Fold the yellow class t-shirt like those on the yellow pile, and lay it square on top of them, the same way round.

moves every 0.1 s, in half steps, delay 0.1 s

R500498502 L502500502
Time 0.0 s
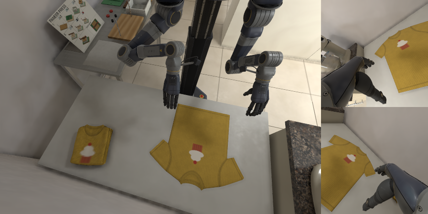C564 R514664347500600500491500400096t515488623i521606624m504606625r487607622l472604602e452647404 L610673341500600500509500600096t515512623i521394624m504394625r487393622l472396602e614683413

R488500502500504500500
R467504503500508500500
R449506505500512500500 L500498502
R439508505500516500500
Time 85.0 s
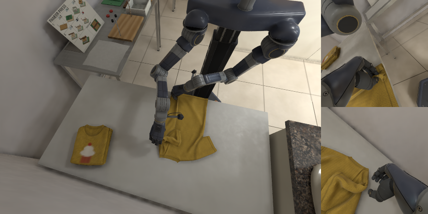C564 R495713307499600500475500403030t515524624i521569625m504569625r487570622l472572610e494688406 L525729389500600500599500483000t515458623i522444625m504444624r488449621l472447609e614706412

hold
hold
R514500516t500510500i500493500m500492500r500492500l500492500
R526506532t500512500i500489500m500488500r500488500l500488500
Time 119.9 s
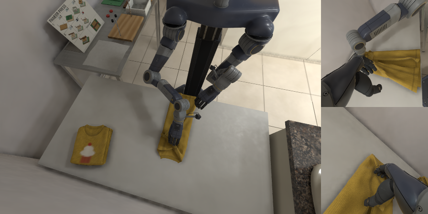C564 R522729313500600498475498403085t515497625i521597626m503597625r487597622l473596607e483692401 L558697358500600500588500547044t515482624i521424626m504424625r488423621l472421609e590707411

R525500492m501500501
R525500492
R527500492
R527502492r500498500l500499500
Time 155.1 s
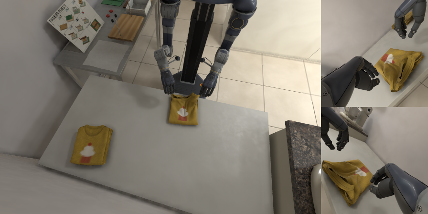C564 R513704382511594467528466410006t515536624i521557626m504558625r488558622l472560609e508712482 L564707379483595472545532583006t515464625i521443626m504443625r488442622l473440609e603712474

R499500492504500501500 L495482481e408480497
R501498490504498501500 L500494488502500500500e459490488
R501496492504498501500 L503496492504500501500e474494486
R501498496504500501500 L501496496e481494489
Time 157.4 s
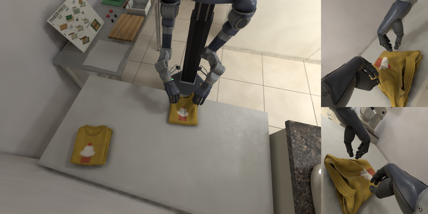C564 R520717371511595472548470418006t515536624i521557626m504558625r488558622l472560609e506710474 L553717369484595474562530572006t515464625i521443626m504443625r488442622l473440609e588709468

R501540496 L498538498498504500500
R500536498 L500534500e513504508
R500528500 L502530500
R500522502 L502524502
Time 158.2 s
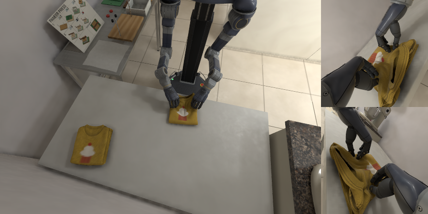C564 R520728370512595472549470419006t515536624i521557626m504558625r488558622l472560609e506711477 L553728368484595474564530571005t515463624i521442626m504443625r488442622l473440609e594710470

R501498520500504500500t500500501 L500500512500504500500
R500500526500508498500 L502502516498508498500t501503501
R502500531500508498500 L501500520498508498500i500500499
R503498535502508498500 L501500522498508498500
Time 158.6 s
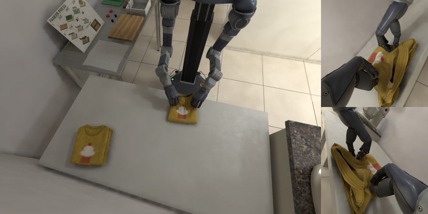C564 R520728374511595471546469417005t515537625i521557626m504558625r488558622l472560609e508712481 L553728371484595474567530568005t515462624i521442626m504443625r488442622l473440609e598711471

R503498537503510496500 L499500522498512498500
R501500536501512496500t500498500 L499500522499512496500
R501500533501510496500 L501502520499510496500t501503501
R500500526502508498500 L499502518498510498500
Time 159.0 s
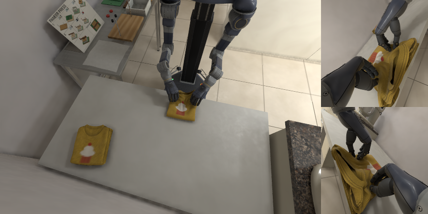C564 R520728382511595471538469413005t515537624i521557626m504558625r488558622l472560609e510713490 L553728375484595474572529562006t515463624i521442625m504443625r488442622l473440609e605712471

R500500516 L500500512
R501500506500502500500
hold
Lt501504501
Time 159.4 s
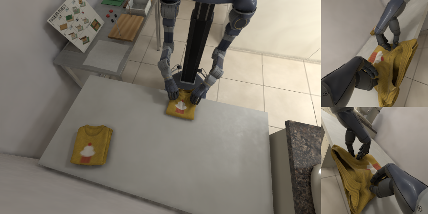C564 R520728385511595471535469412006t515537624i521557626m504558625r488558622l472560609e511713494 L553728377484595474575529560006t515463624i521442625m504443625r488442622l473440609e609712471

Rt500498500
hold
Lt501504500
hold
Rt500499501
Li500499501
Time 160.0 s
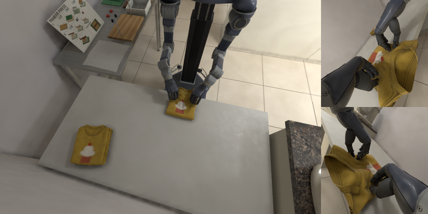C564 R520728385511595471535469412007t515536624i521557626m504558625r488558622l472560609e511713494 L553728377484595474575529560007t515464624i521442625m504443625r488442622l473440609e609712471

R501500504 L501500504t501497499i500501499m500502499r500505500l500505500
R503500508 L501500506t501491498i500504499m500503499
R504500513 L503500510t501489497i500505498m501503499
R504500515 L504500515
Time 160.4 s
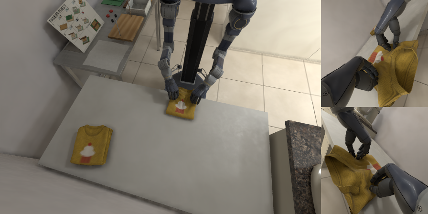C564 R521728386511595471535469412006t515536625i521557626m504558625r488558622l472560609e511713494 L553728378484595474575529560000t516459622i521444624m504445625r488447622l472445610e610713471

R504500515 L504500517t500496499m500502499r500501500l500501500
R504500517 L504500517t500501500i500501500m500501500
R504500517 L504500517t500502501
R504500515 L504500515t500503501i500500501m500499500l500501500e544494490
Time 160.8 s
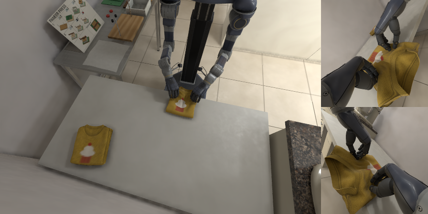C564 R522728389511595471535469412006t515536625i521557626m504558625r488558622l472560609e512713498 L554728381484595474575529560000t515456622i521445624m504446624r488448622l472446610e620712470

R504498513 L504500515t500504501m500499500r500501500
R504500513 L504500513t500504501i500499500
L503500508m500500501
Rt501498500 Lt500503501
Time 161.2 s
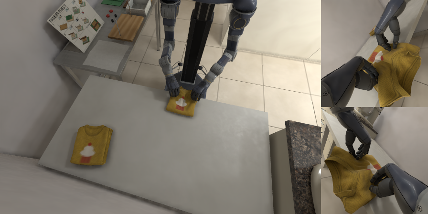C564 R522728392511595471535469412006t515536625i521557626m504558625r488558622l472560609e513712500 L554728383484595474575529560000t515458622i521445625m504446624r488449622l472447610e629711468

hold
Lt500503501
Lm500499500
Rt500499500
R500498502t500497500i500502500m500502500r500502500l500502500 Lt500503501
R501490506498502500500t500495500i500503500m500503500r500503500l500503500 L501490504501500504500t500504501i500499500m500499500r500499500l500499500
R503478510496504497500m500502500 L505478509501498508500t500505501i500498500m500498500r500495500l500496500
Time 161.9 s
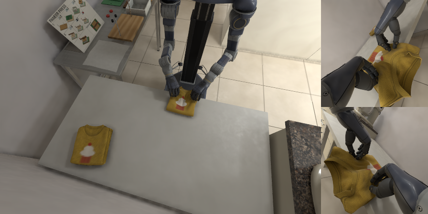C564 R522728392511595471535469412007t515536624i521558625m504558625r488558622l472560609e513712501 L554728384484595474575529560000t515459623i521444625m504445625r488449622l472447610e629711468

R504472515494506497500t500493500i500504500m500504500r500504500l500504500 L508472513501494510500t500509501i500494501m500493500r500489500l500493500
R503470519492508499500t500498500i500502500m500502500r500502500l500502500 L508470515500494512500t500504501i500497501m500496500r500492500
R503474521490506497500t500497500i500505500m500505500r500505500l500505500 L508474517498494514500t500508501i500493501m500492501r500491500l500492500
R503484521490506497500t500500501i500503500m500503500r500503500l500503500 L509482520496494514500t500502500i500498500m500498500r500497500
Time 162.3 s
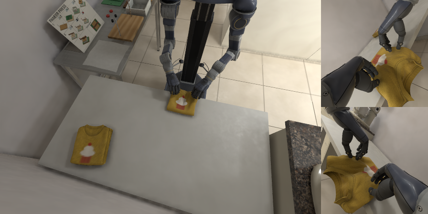C564 R523722394511594467531465412018t515529624i521562625m504562625r488562622l472565609e514712505 L556722386477594474570534562012t515467624i521440625m504440625r488440622l472441609e635709469

R505492523486506496500t500496500i500506500m500506500r500506500l500506500 L511490522494496513500t500508500i500493500m500492500r500492500l500492500
R508494527482506495500t500499500i500502500m500501500r500502500l500501500 L510494526490496515500t500501500i500499500m500499500r500499500l500498500
R508496531480506495500t500494500i500506500m500506500r500506500l500506500 L512496530486494514500t500508500i500492500m500492500r500493500l500491500
R508498531480504495500t500499500i500501500m500501500r500501500l500501500 L514498532486494514500t500501500i500499500m500499500r500499500l500498500
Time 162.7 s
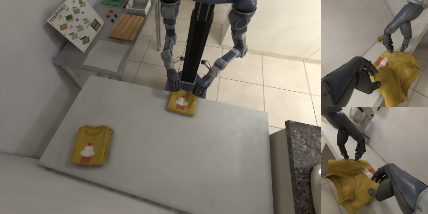C564 R524720399512589457525455414025t515527624i521567625m504567625r487568622l472570610e517709516 L557720390468589468564545563024t515473624i521434626m504434625r488433622l472433610e647704472

R508498531481504493500t500493500i500507500m500507500r500507500l500507500 L512500532486496514500t500508500i500492500m500492500r500492500l500491500
R508500531479506493500t500499500i500501500m500501500r500501500l500501500 L512500532484496514500t500501500i500499500m500499500r500499500l500499500
R510500532477506495500t500492500i500507500m500507500r500507500l501507500 L512502530484496516500t500508500i500492500m500492500r500492500l500492499
R510500532479506495500t500499500i500501500m500501500r500500499l501501500 L510502530484496516500t500501500i500499500m500499500r500499500l501499499
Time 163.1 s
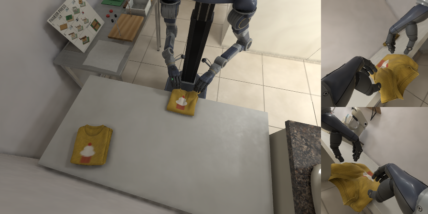C564 R526719405514581443520441422035t515522624i521572626m504572625r487573622l472575610e518702530 L560719397461581456555559559035t515478624i521428626m504428625r488428622l472425610e653698485

R506504527483504493500t500492500i500508500m500508500r500507500l500508499e398472536 L505502525488496512500t500508500i500492500m500492500r500492500l501492500
R503506519488502496500r500506500e369478510 L502504514493498507500l500495500
R499506508492502499500l500505500e367480483 L501504508493498505500l500495500
R499506504494504499500e393480473 L503504508493498505500
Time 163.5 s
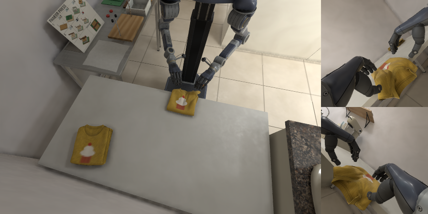C564 R528719410515572432515431430049t515515625i521579626m504579625r487579622l472582609e498696538 L561719401455572448548569555049t514485624i521421626m504421625r487421622l473418609e651695497

R501506506494504499500e427484475 L503504508495498505500
R503504510492502501500t500499500r500501500e446486480 L503504510495498505500t501501500r500499500
R506506515488502498500t500497500i500503500m500503500r500503500l500503500e445486476 L506508515491498507500t501503500i500497500m500497500r500497500l500497500
R507514521482504497500t500499500i500501500m500501500r500501500l500501500e448486470 L507514521486496512500t500501500i500499500m500499500r500499500l500499500
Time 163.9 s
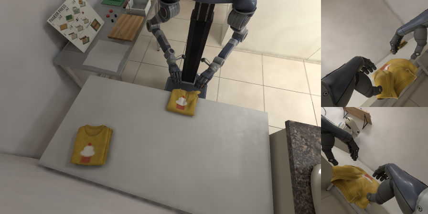C564 R527720412514568428514427433053t515513625i521581626m504581625r487581622l473583609e479692533 L562720403453568444544573552053t515487624i521419626m504419625r487419622l473417609e648693502

R507518523478506497500t500495500i500505500m500505500r500505500l500504500e464494471 L505520523484494514500t500505500i500495500m500495500r500495500l500496500
R507520521477506495500t500498500i500501500m500501500r500501500l500501500 L505522521482494514500t500502500i500499500m500499500r500499500l500499500
R506522515479506495500t500493500i500506500m500506500r500506500l501502500 L504522515482496514500t500507500i500494500m500494500r500494500l501498500
R505522511478506497500t500498500i500502500m500501500r500501500l500502500 L503522510484496514500t500502500i500499500m500499500r500499500l500499500
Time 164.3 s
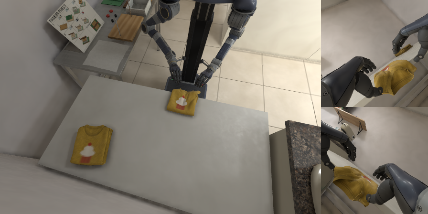C564 R529724416513554417508416447060t515509625i521584626m504585625r487585622l472587610e470691525 L563724408449554433533584542060t515491624i521416626m504415625r487415622l472413609e642692509

R503520507480504497500t500493500i500507500m500507500r500507500l500506498 L503520507484496512500t500507500i500493500m500493500r500493499l500495499
R500520502482502497500t500498500i500502500m500502500r500502500l500503499 L502520502484496512500t500502500i500498500m500498500r500498499l500498500
R500520498482504499500t500493500i500507500m500507500r500507500l500507497 L498520498486498512500t500507500i500493500m500493500r500493500l500493498
R501518496482504499500t500497500i500502500m500503500r500503500l500504499 L498520498486498510500t500502500i500498500m500498500r500498500l500497499
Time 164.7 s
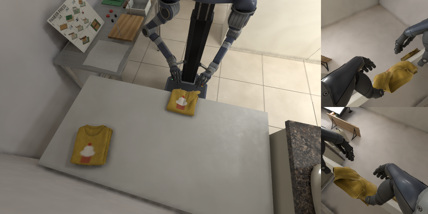C564 R529728417512542410505409458071t515504625i521590626m504590625r487591622l473590609e472694521 L563728409447542426524591534071t515496625i521410626m504410625r487410621l472409609e638695508

R501518496484502498500t500493500i500507500m500507500r500507500l499507497 L501518496487498508500t500507500i500493500m500493500r500493500l500494497
R499518496486502498500t500497500i500503500m500503500r500503500l499504498 L501516496489498508500t500503500i500497500m500497500r500497500l500497499
R499516496486502498500t501495500i500505500m500505500r500505500l500505498 L499516494489498508500t500506500i500495500m500494500r500494500l500495498
R499514494488502498500l500503499 L499514494491498507500t500503500
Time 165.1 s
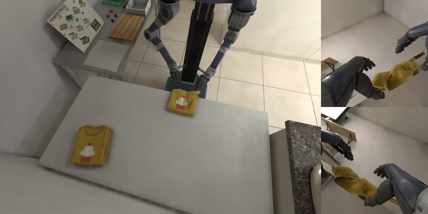C564 R529731416510530405503405470084t514497625i521597626m504596626r487597622l472597606e476699517 L563731408446530422517595524084t515503625i521404626m504404626r487403622l473405607e634699503

R501508496t500498500 L499508496493500503500
R500502500498500500500
L500500502500500500500
L502500502
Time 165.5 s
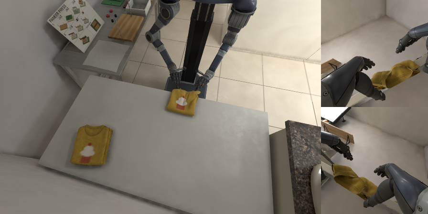C564 R528733415510524403502403476090t515494625i521600626m504599626r487600622l472599605e479702515 L563733406445524420514597519090t515506625i522401626m504400626r487400622l473401605e632702500

Rt500498500i500502500m500503500r500503499l500503499 Lt500502500i499498500m500498500r500498500l499497498
R500504498498500500500t500495499i500505499m500505500r500505499l500504498 L498502500498500502500t500505499i500495499m500495500r500495500l499495498
R503508496494500497500 L496508497497500506500i500496499
R501510490491502495500l500502499 L495512493495500509500l500497498
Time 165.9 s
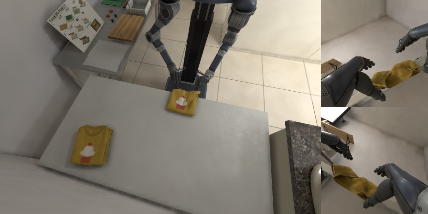C564 R528733415510523403502403477095t515492624i522602625m504602626r487603621l472601604e479702514 L563733406445523420513597519095t515508624i521398625m504398626r487398622l472400605e632702500

R500512486489502494500 L492512489492500511500
R501512482488500496500 L490512482492500511500
R497510477486500496500 L491510477491500509500
R494508469486500498500 L492506471489500507500
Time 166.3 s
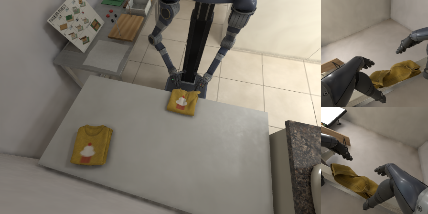C564 R528736412510515402498401485096t515489623i522604625m504604626r487604621l472603603e485706510 L561736404444515419506599514096t515510624i521396625m504396626r487395622l472397603e628706493

R491506464488500502500 L491504464489500505500
R491502464e527510478 L491502462493500503500
R493498467e518506484 L493500467
R492496473e516506490 L494498473
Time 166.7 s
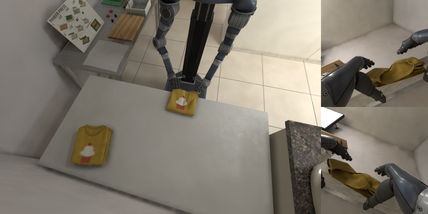C564 R527737403510506401498400493096t515489623i522604625m504604626r487605621l472603603e494710504 L558737395443506418501600507096t515510624i521396625m504396626r487395622l472397603e622710482

R493496479 L493496477
R498496488 L496494485
R499498496
hold
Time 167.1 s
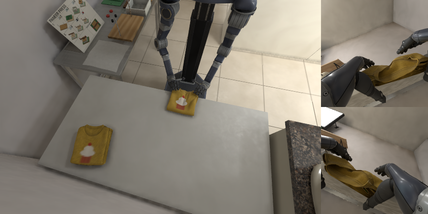C564 R525736399510507401498400493096t515489623i522604625m504604626r487605621l472603603e496710503 L557736391443507418502600507096t515510624i521396625m504396626r487395622l472397603e621711480

hold
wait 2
R502498500
hold
hold
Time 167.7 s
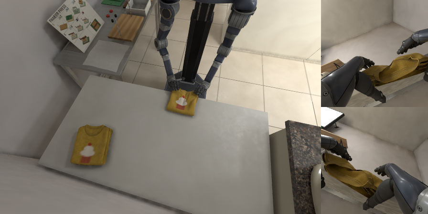C564 R525736399510507401498400493096t515489623i522604625m504604626r487605621l472603603e496710503 L557736391443507418502600507096t515510624i521396625m504396626r487395622l472397603e621711480

R502496502t500503501i499498501m500499500r500498500l500499501 L500498502t500497501i500501501m500501500r500501500
R501496504t500506502m500499500r500495500l500496502 Lt500495502m500500499r500505500l500504502
Rt500511502i500496501m500498500 L499498504t500489502i500504501m500502500
R501498504t500504500i500495500m500496500r500495500l500499501 L499498506t500495500i500506500m500505500r500505500
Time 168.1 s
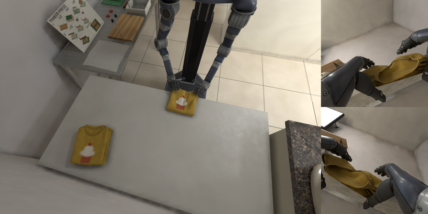C564 R525736399510507401498400493096t515492624i521602625m504603626r487602621l472601604e496710503 L557736391443507418502600507096t515508624i521398625m504396625r487397622l472398603e621711480

R501496504t500501499m500496500 L499498506m500505500r500504500l500503502
R501496506t500500499i500497500m500496500r500495500l500498501 L499496506t500499499i500503500m500505500r500505500l500504502
R503498508t500503500i500496500m500495500l500496502 L499496508i500503500m500505500r500504500
R501498508t500505500i500496500m500495500r500495501l500495502 L501498508t500496500i500505500m500505500r500505500l500501501
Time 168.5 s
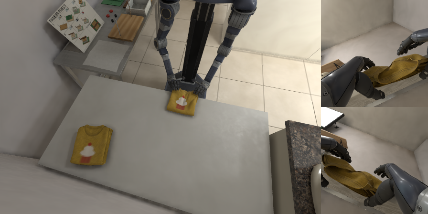C564 R526735399510507401498400493085t515497624i521597626m504599625r487597621l472598605e495710504 L557735391443507418502600507084t515502624i521404625m504402625r487403622l472403606e621711481

R501496506i500496500m500495500l500496502 L501498508t500496500m500505500l500503501
R503496507t500504500i500496500m500495500r500495500l500497501 L501496508i499500500m500501500r500505500l500505502
R503498508t500504500i500496500m500495500l500497501 L501496508t500491500i500503500m500502500r500504500l500505502
R501498508t500504500i500496500m500495500r500495500l500495501 L501498506t500495500i500504500m500505500r500505500l500505502
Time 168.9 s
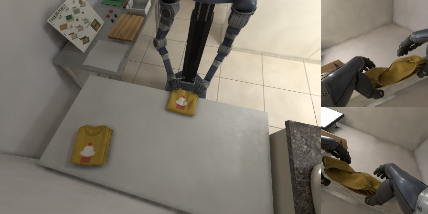C564 R526735401510507401498400493073t515503625i521591626m504591625r487590622l472592608e493709504 L557735393443507418502600507075t515497624i521408626m504407625r487410622l472408608e622710482

R501498508t500504500i500496500m500495500 L503498507t500496500
R503496507t500504500i500496500m500495500r500495500l500495501 L503498508t500497500i500505500m500505500r500505500l501505500
R503496507t500504500i500496500m500495500 L503498507m500505500
Rt500504500i500496500m500495500r500495500l500495500 L501496504t500496500i500505500m500505500r500505500l500503500
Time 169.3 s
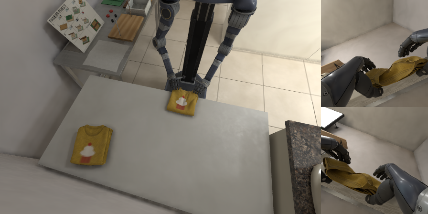C564 R526735402510507401498400493064t515507625i521586626m504586625r487586622l472587609e493709505 L557735394443507418502600507064t515491624i521413625m504412625r487414622l472413610e623710483

R501498504t500504500i500496500m500496500 L501496504t500496500i500505500m500505500l500502500
Rt500504500i500495500m500495500r500495500l500496500 Lt500496500i500505500m500505500r500505500l500505500
R501496504t500504500i500495500m500496500l500497500 L501498504t500496500i500505500m500505500
Rt500504500i500495500m500495500r500495500l500495500 L501496504t500496500i500505500m500505500r500505500l500504500
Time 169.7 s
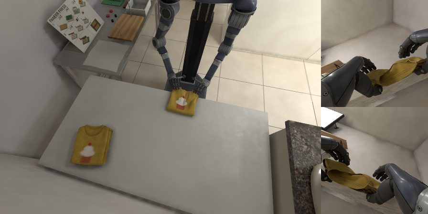C564 R526734403510507401498400493053t515512625i521581626m504580626r487580622l472582609e492709505 L557734395443507418502600507053t515487624i521419625m504419625r487420622l473418609e623710484

R501498504t500504500i500495500m500496500 Lt500496500i500505500m500505500l500503500
R501498504t500504500i500494500m500495500r500495500l500495500 L501498504t500496500i500505500m500505500r500505500l500505500
Rt500504500 L501498504t500496500i500505500m500505500
R502496502t500505500i500495500m500495500r500495500l500495500 Lt500496500i500506500m500505500r500505500l500504500
